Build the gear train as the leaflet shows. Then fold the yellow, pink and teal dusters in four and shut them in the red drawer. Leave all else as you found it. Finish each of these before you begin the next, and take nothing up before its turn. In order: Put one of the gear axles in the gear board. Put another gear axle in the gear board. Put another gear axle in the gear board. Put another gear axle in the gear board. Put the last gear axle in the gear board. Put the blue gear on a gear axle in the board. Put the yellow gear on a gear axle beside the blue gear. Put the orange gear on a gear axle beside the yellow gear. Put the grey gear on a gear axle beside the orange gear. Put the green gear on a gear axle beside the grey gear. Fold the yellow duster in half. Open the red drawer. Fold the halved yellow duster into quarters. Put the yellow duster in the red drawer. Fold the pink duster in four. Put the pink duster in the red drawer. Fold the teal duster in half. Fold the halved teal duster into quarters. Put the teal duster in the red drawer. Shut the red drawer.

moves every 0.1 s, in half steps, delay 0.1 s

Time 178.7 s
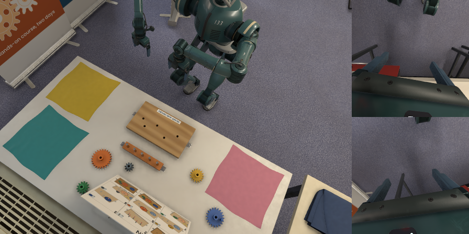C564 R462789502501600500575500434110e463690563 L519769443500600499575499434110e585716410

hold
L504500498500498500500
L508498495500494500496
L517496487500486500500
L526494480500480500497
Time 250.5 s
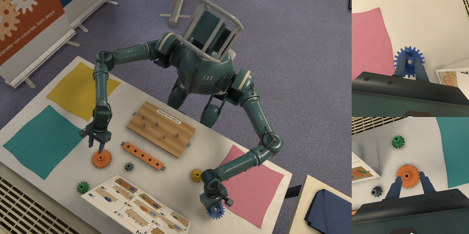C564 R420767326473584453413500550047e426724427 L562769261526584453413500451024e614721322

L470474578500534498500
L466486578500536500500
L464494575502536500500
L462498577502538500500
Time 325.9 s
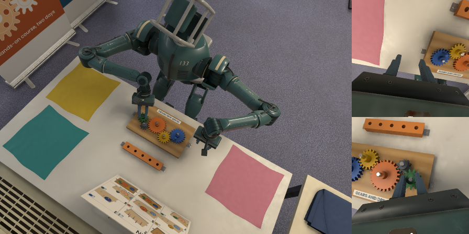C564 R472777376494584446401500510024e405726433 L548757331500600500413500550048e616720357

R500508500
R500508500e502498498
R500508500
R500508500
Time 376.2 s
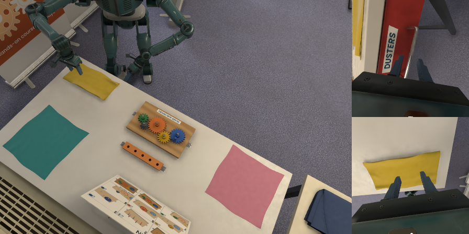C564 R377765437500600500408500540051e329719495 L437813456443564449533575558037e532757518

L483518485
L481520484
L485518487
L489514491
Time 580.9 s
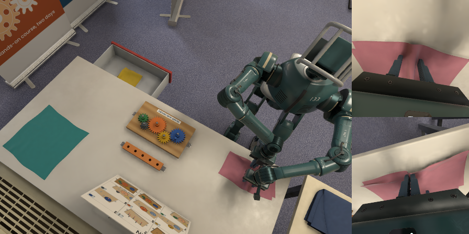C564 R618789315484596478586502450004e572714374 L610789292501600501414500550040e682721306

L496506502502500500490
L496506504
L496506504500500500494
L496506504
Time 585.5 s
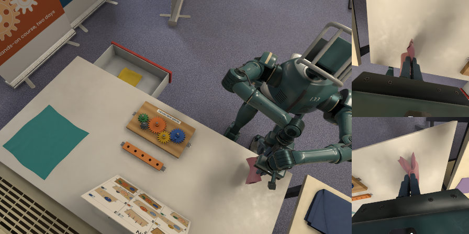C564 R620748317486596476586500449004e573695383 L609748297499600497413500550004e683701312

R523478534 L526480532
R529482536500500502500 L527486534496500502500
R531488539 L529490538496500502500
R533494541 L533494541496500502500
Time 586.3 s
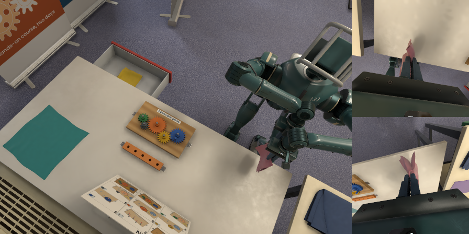C564 R631742333485596475587500450004e575688387 L621743312495599490413500550004e698692309

R513500515500500500500 L511500515
R506500506 L506500506
R502500502
L500500500
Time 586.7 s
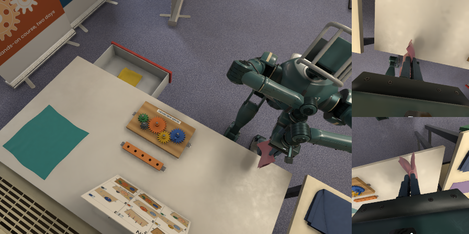C564 R634742337485595474587500450004e576686387 L624743316494599489413500550004e701691309

R500500500
hold
hold
hold
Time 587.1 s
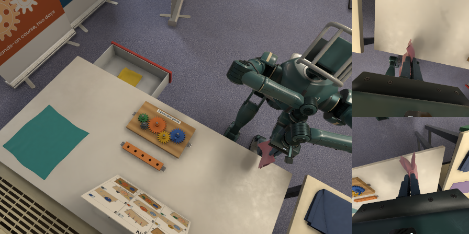C564 R634742337485595474587500450004e576686387 L624743316494599490413500550004e701691309

hold
hold
hold
hold
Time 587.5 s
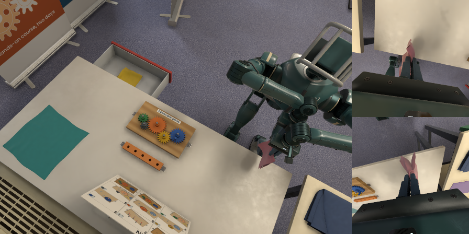C564 R634743337485595474587500450004e576686387 L624743316494599489413500550004e701691309

B500498500
B499494500
B498490500
B497487500
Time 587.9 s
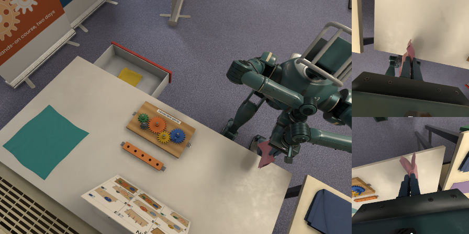C564 R634743337485595474587500450004e576686388 L623743316494599490413500550004e700691310

B496484500
B495481500
B495478501
B495475501
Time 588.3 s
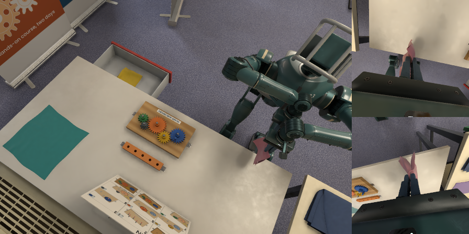C564 R629743342485595474587500450004e571686393 L618743321494599490413500550004e695691315

B494472501
B493470500
B492468500
B492466500
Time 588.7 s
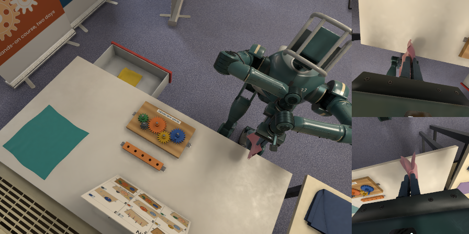C564 R620743350485595474587500450004e562686400 L610743329494599490413500550004e687691323

B492464501
B492462501
B491461501
B491461500
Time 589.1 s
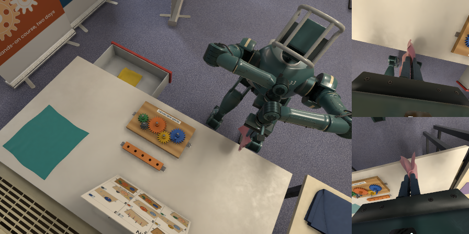C564 R609743360485595474587500450004e551686411 L599743339494599490413500550004e676691333

B491460500
B491459500
B491459501
B491460501
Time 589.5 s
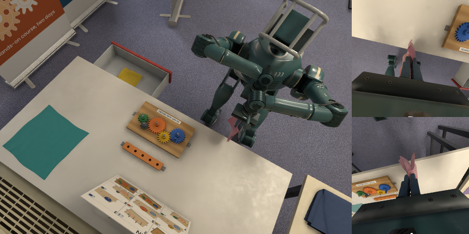C564 R597743372485595474587500450004e538686423 L586743351494599489413500550004e663691345

B491461501
B491462500
B492463500
B492465500
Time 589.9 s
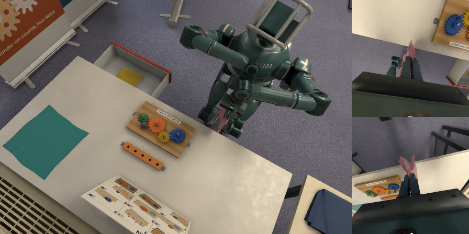C564 R584743384485595474587500451004e526686434 L574743363494599489413500549004e651691357

B493466501
B493469501
B494471501
B494473500
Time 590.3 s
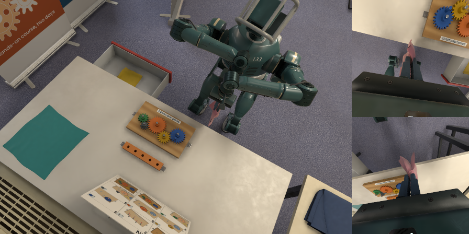C564 R573742394485595474587500451004e515686444 L563743372494599489413500549004e640691367

B494476500
B495479500
B496483500
B497486500
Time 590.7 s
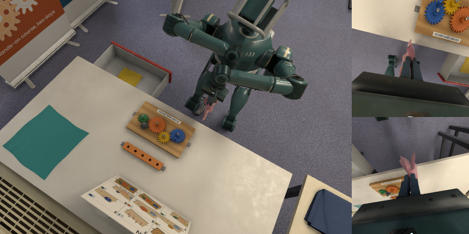C564 R566742401485595474587500451004e507686451 L555743380494599489413500549004e633691374

B498489500
B498492501
hold
B500498500
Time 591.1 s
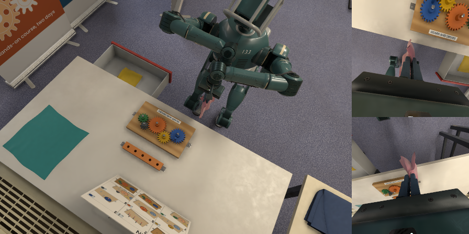C564 R562743404485595474587500451004e504686454 L551743383494599489413500549004e629691377

B500498499
B500496500
B500493500
B500490500
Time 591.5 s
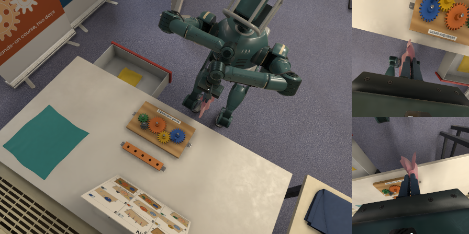C564 R561743405485595474587500451004e503686455 L551743384494599489413500549004e628691378

B500488500
B500487501
B500485501
B500482500
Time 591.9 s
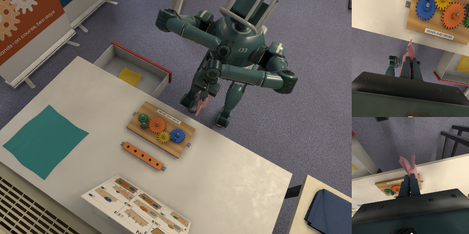C564 R557743407485595474587500451004e499686457 L547743386494599489413500549004e624691380

B500480500
B499478500
B499476501
B500474501
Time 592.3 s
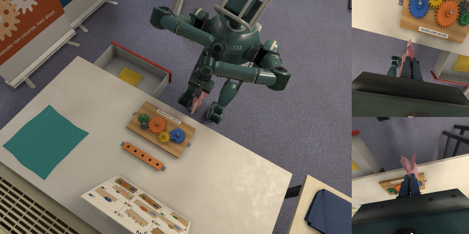C564 R550743411485595474587500451004e492686461 L540743390494599489413500549004e617691385

B500472501
B500470500
B500469500
B500468500
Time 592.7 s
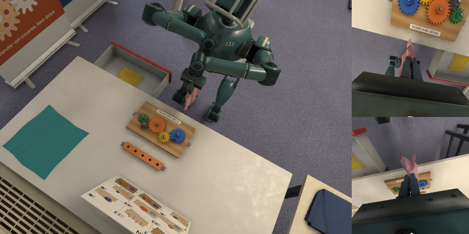C564 R541743417485595474587500451004e482686467 L530743396494599489413500549004e607691390

B499466501
B499464501
B500463501
B500462501
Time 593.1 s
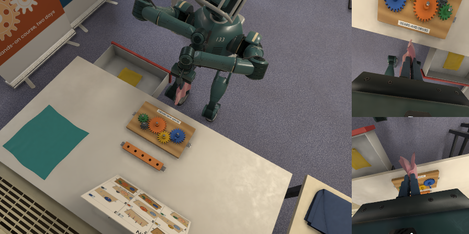C564 R529743424485595474587500451004e470686474 L518743403494599489413500549004e595691398

B500462501
B500461500
B500460500
B499459501
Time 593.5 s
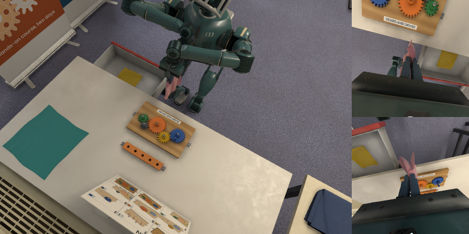C564 R515742432485595474587500452004e456686482 L504743411494599489413500548004e582691406

B499459501
B500459501
B500459501
B500458501
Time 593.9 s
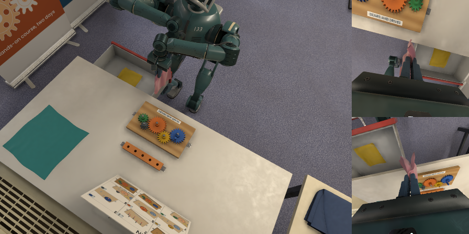C564 R500742441486595474588500452004e441686490 L489743419494599489412500548004e567691415

B499458501
B499458501
B500458501
B500459500
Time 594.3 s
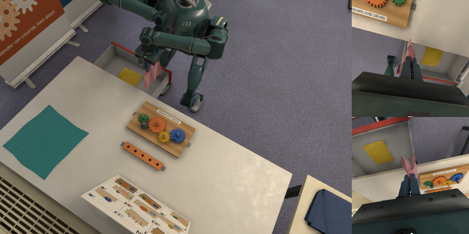C564 R485743450486595474588500452004e426686499 L474743428494599489412500548004e552691424

B500459500
B499461501
B500462501
B500462501
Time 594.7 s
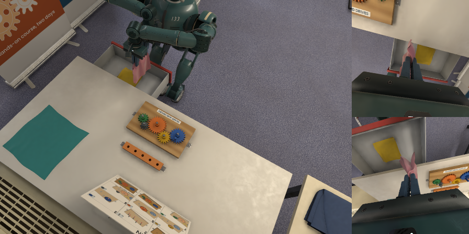C564 R470743458486595474588500452004e411686507 L460743437494599489412500548004e537691432

B500463501
B499464501
B499466500
B500467500
